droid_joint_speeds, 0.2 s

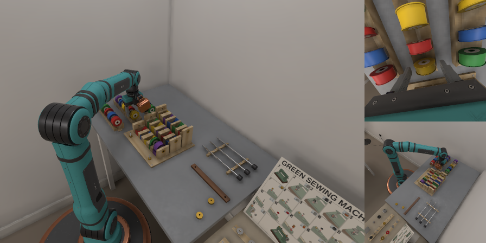R joints -66 -4 110 0 75 133, 286 493 61, 0 0 -100, 92 39 0, 72. Camera 246 -585 811, 24 76 -61, 96 -26 6

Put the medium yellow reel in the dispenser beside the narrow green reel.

[0.00, 0.00, 0.03, 0.00, -0.03, 0.00, 0.35]
